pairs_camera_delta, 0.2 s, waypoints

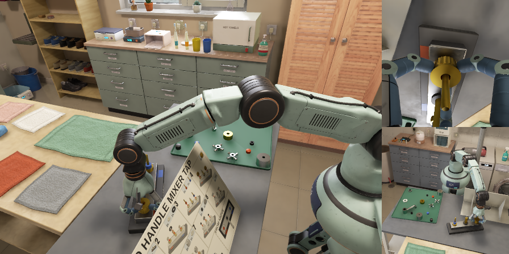R -151 256 804, 5 81 58, -94 -16 29, 37, tips 0 -27 132, 23 13 132, -22 15 132. Base. Camera 738, -5 -81 -59

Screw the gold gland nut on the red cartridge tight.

position x=+0 y=+0 z=+2 rotation rx=+0.5 ry=+8.5 rz=+6.1 grip=-15 thumb thumb_x=+0 thumb_y=+16 thumb_z=-8 index index_x=-21 index_y=-12 index_z=-14 middle middle_x=+19 middle_y=-13 middle_z=-14
